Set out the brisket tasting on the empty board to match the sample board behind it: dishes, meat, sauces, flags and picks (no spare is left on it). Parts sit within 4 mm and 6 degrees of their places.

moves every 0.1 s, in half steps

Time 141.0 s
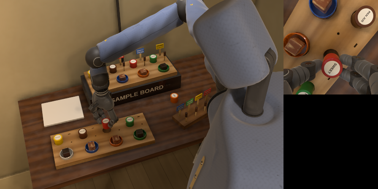C542 R449805547500600500424500565031t500473676i515526678m485527678e544676575

R501514492500502504500
R502518494499502504500
R501516496499500504500
R501516498
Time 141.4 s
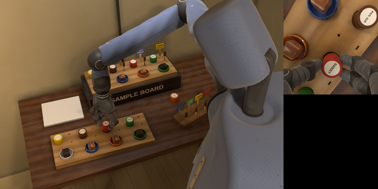C542 R449809546498600499424499565031t500473676i515526678m485527678e545677575

R503514499t500503499m500497500
R501508496t500501500i500499500m500499500
R501500496t500499500i500501500m500501500
Rt500498500i500502500m500502500
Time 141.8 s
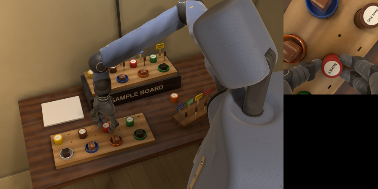C542 R449811546497600499424499565032t500472677i515527678m485528678e545678575

Rt500497500i500504500m500503500
Rt500496500i500505500m500504500
Rt500493500i500506500m500506500
Ri500505500
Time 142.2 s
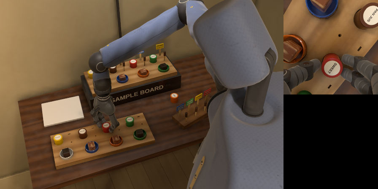C542 R449811546497600499424498565042t500467677i515532678m485532678e545678575

hold
hold
hold
hold
R501486498
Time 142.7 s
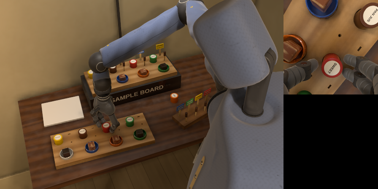C542 R449811546497600499424499565048t500464677i515535678m485535678e545678575

R501476498t500504500i500496500m500495500
R501466496500492500500t500512500i500488500m500488500
R505462498502484501500t500512500i500488500m500488500
R513464500503474499500t500504500i500497500m500498500e507480503
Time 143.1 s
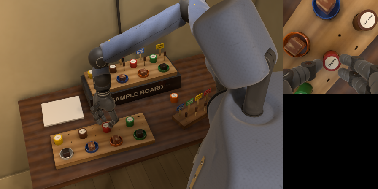C542 R450804546497600500419498559028t500474677i515525678m485525678e547676576

R520470503501466498500t500504499i500497499m500496499
R531474507501464498500t500503500i500496500m500496500
R544478512503464499500t500503500i500498500m500497500
R554480516503464499500t500504499i500497499m500497499
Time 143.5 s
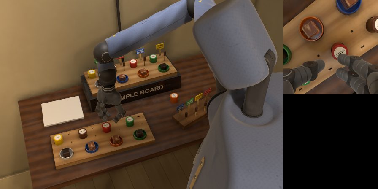C542 R457800549498600500406498535023t500477676i515523678m485522678e554673577

R558482517503464499500t500501500i500499500m500499500
R559484518503462499500t500503499i500497499m500497499
R561488519503462499500t500500501i500499501m500499501
R563488519503464499500t500501500i500499500m500499500
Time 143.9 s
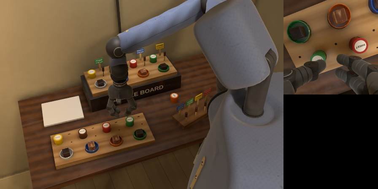C542 R470797554498600502400498507019t500479676i515521678m485520678e567671577

R563490519503464499500t500499501i500500501m500500501
R561490519503464499500
R561490519503464499500
R562490517503464499500
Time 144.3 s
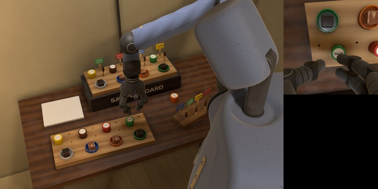C542 R483795559498600503402498480020t500478677i515521678m485520679e582669576

R563492519503464499500
R563492519502464501500
R563492519502462501500
R565492520502462501500
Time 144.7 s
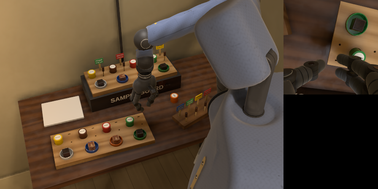C542 R496794564496600503412498453020t500478677i515521678m485520679e597667574

R563492519502464501500
R563492519502464501500
R563492519502464501500
R563492519502464501500
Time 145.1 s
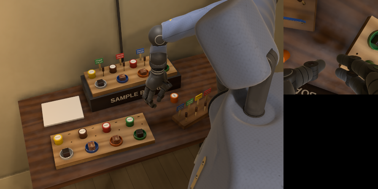C542 R510793569495600503427498431020t500478677i515521678m485520679e612664569

R563492519502462501500
R563492519502462501500e566492473
R561492519502464501500e564498471
R561492519501464503500
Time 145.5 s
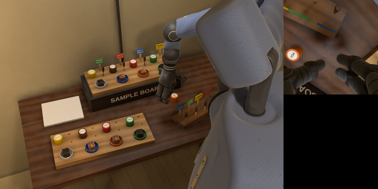C542 R523792573493600503449499414020t500478677i515521678m485520679e626662563

R563492519501464503500
R563490519502464501500
R562492517502464501500
R563492519501462503500
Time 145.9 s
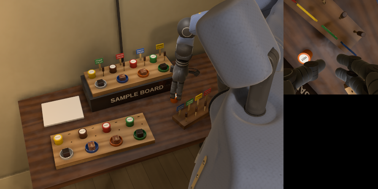C542 R537791579491600501475499403020t500478677i515521678m485520679e638659557

R563492519501464503500e549488467
R563492519501464503500e542492469
R563492521501464503500e539490470
R563494519501462503500
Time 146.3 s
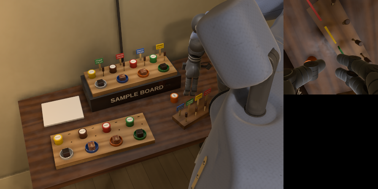C542 R550790584489599499502499400020t500478677i515521678m485520679e649656549

R561492519501464503500
R561494521500464500500
R561494521500462500500e516486485
R555496518501462503500
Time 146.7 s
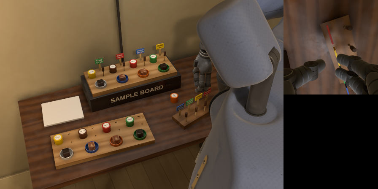C542 R563789588489599496530499405020t500478677i515521678m485520679e655652544

R551498517501464503500
R544498514499464502500
R533498510499466502500e495492502
R522502508500472500500e497498503
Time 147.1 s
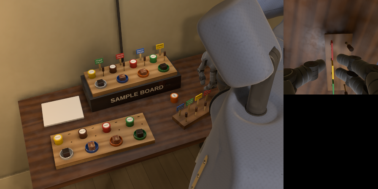C542 R572789592489599492553499415020t500478677i515521678m485520679e657648542

R518504504500478500500
R510502502500488500500
hold
hold
hold
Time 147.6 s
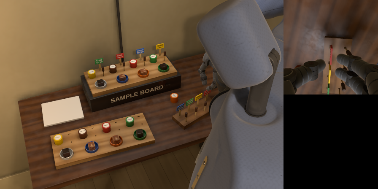C542 R574790592489599491560499420020t500478677i515521678m485520679e657647542

hold
hold
R496498499
hold
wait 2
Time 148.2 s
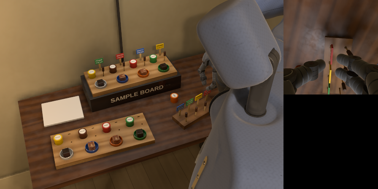C542 R573790593489599491560499420020t500478677i515521678m485520679e657647542

R503510497
R507522498502500501500
R504532500
R501534498
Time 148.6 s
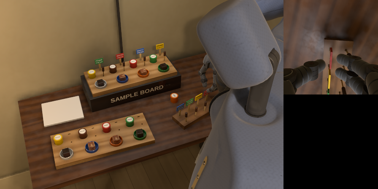C542 R574795593489599492560500420020t500478677i515521678m485520679e656648543

R499532497
R499524497e486514514
R501510498e493516508
R501500498e493510506
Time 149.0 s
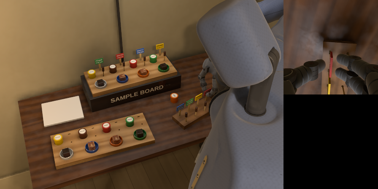C542 R574800593489599492560500420020t500478677i515521678m485520679e654650545

hold
Rt500505500i500495500m500495500
Rt500506500i500494500m500494500
Rt500506500i500494500m500494500
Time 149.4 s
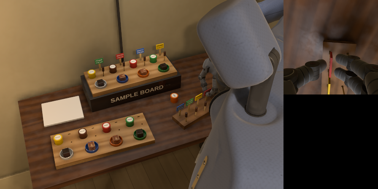C542 R574800593489599492560500420013t500482677i515517678m485517679e654650544

Rt500506500i500494500m500494500
Rt500506500i500494500m500494500
R499498497t500506500i500494500m500494500
Rt500501499i500497499m500498499
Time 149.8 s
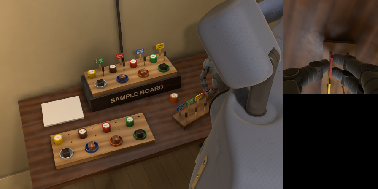C542 R574800593489599492560500420001t500488677i515512679m485511679e654650544

Rt500503498i500497498m500497498
Rt500506496i500495497m500495497
Rt500509496m500494497
Ri500495498
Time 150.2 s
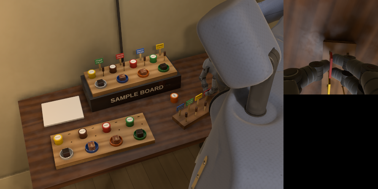C542 R574801593489599492560500420000t500488676i515511678m485510678e654650544

R499494497
R499476497
R498456499t500507497
R493442497498502499500
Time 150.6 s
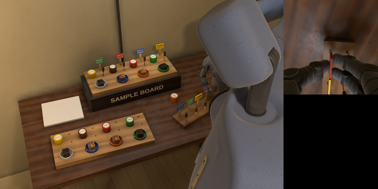C542 R574796593489599492559500420000t500488676i515511678m485510678e656649543

R478440496498504499500e500496500
R448450496498506499500e486508514
R420462498500506500500e467516530
R401478497498504499500e448522547
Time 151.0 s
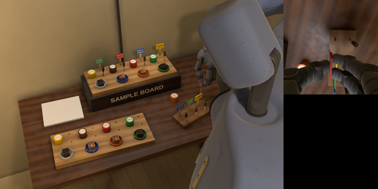C542 R564786592488599492556500417000t500488676i515511678m485510678e654649545

R393486496498504499500e440524552
R388494496498506499500e425526557
R391498493498506499500e424526555
R391498493500506500500e421530552
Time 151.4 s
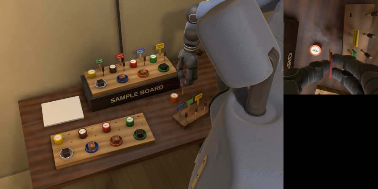C542 R541785592489599491553498415000t500488676i515511678m485510678e640654555

R392500492500506500500e424528548
R395502489500504500500
R394502486500504500500
R396502482500506500500
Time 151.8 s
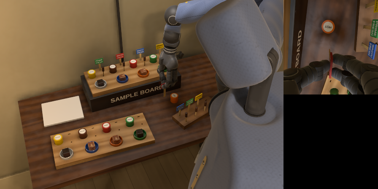C542 R518785589489599491550498413000t500488676i515511678m485510678e623659565

R395502478500506500500
R395502471500506500500
R397502468500506500500
R400500465500506500500
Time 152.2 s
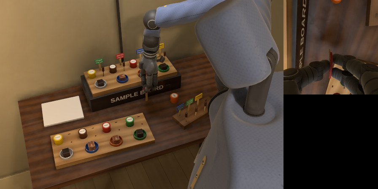C542 R495787584489599491546497411000t500488676i515511678m485510678e604664572

R400500460499506502500
R402502455499504502500
R403502451500504500500
R406502448500506500500e411514516
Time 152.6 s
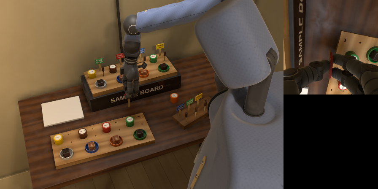C542 R473788575489599491543496410000t500488676i515511678m485510678e586669576

R410502445500506500500
R408500444500506500500
R411504441500506500500
R410504443499506502500
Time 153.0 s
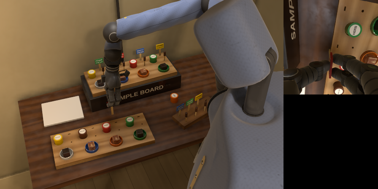C542 R453789563489599491538496408000t500488676i515511678m485510678e566672577

R410504443499504502500
R418504446498504499500
R428506452498506499500
R448510463500506500500e443508493
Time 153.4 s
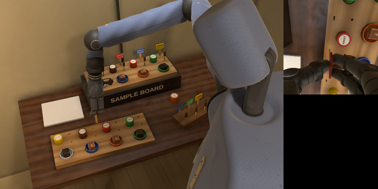C542 R435791551489599490535494406000t500488676i515511678m485510678e548676576

R466510477499506502500
R483502487
hold
hold
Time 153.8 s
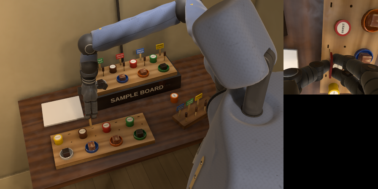C542 R431793548488599490532494405000t500488676i515511678m485510678e543676575

hold
hold
hold
R503496497
hold
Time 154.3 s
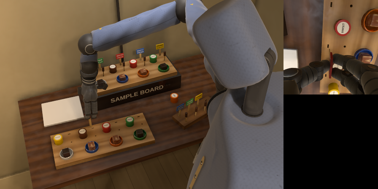C542 R431793548488599490532494406000t500488676i515511678m485510678e543676575

hold
hold
hold
R504498500501500498500
R507502503501502496500
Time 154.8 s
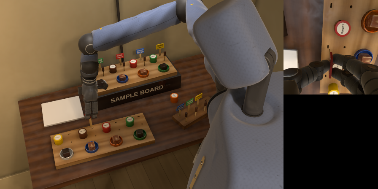C542 R431793548488599490532494406000t500488676i515511678m485510678e543676575

R507504505
R505506504
R504506501
R503506499
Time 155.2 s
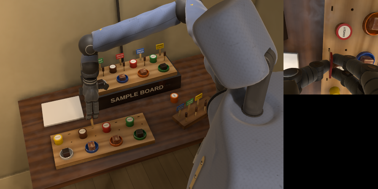C542 R432795550490599490531494405000t500488676i515511678m485510678e543677575

R501508498
R501508496
R501508496
R503508497
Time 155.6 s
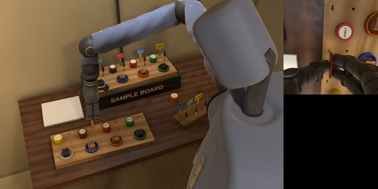C542 R432798550490599490531494405000t500488676i515511678m485510678e543677575

R503508499
R501508498
R500508496
R501506496
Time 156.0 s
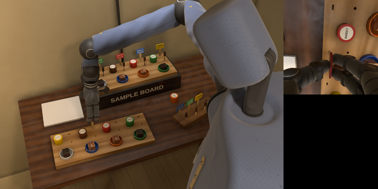C542 R432800550490599490531494405000t500488676i515511678m485510678e542678575

hold
hold
Rm500496499
Rt500503499i500498499m500498499
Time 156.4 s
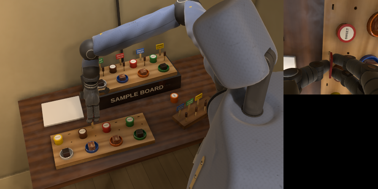C542 R432801550489599490531494405000t500488676i515511678m485510678e542679575

Rt500499500i500501500m500501500
Rt500498500i500502500m500502500
Rt500497500i500503500m500503500
Rt500496500i500504500m500504500
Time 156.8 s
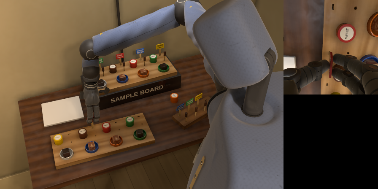C542 R432801550489599490531494405005t500486676i515513678m485513678e542679575

Rt500493500i500507500m500507500
hold
Rt500496500
Rm500502500
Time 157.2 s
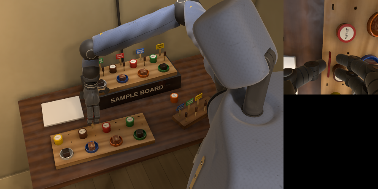C542 R432801550490599490531494405017t500479676i515519678m485519678e542679575

hold
Rm500501500
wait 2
R501476496
R503456497t500499500i500501500
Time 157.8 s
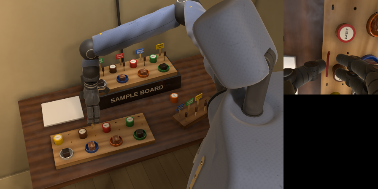C542 R432799550490599490531494405018t500479676i515520678m485520678e543678575

R515448501502496501500
R532454506503494499500
R560464512502494501500
R583474518500494500500
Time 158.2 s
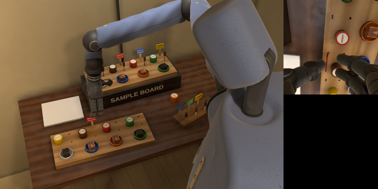C542 R439790551489599491534496406019t500478676i515521678m485520678e551674576

R600482523500494500500
R605488522500494500500
R609494522500492500500
R607496521500492500500
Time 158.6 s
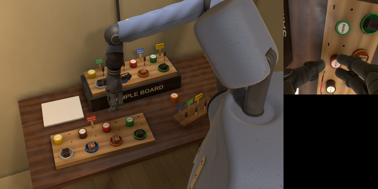C542 R461788557489599491539496408019t500478676i515521678m485520678e573671577

R607496523500494500500
R606496525502494501500
R609498524502494501500
R609498524500494500500
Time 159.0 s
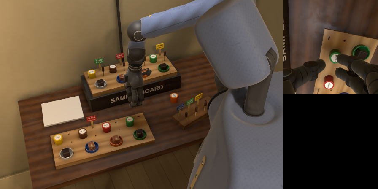C542 R484787563489599492543497410020t500478676i515521678m485520678e596666574

R609498524500494500500
R607496523500492500500e590480470
R607496523500492500500e592484466
R607498523502494501500
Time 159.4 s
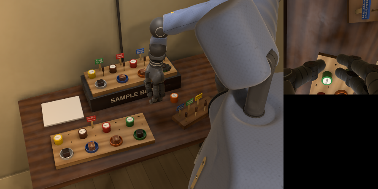C542 R507787569489599491548498412020t500478676i515521678m485520678e617661567

R607498523502494501500
R609498524501494498500
R607496523500494500500e574478457
R609498524502494501500e578480452
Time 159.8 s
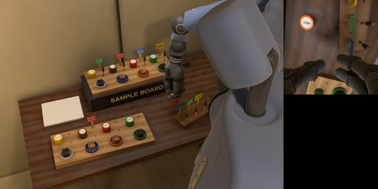C542 R530788575489599491552498415020t500478676i515521678m485520678e635655559

R607500523502494501500e571476454
R605502522502494501500e559476456
R597502521500494500500e548478463
R587504520500494500500e540482466
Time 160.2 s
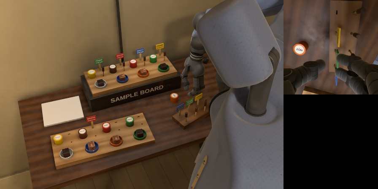C542 R553788581489599492556499417020t500478676i515521678m485520678e649650549

R563506515502494501500e526488478
R542508507502494501500
R520502503
R506500500501498498500
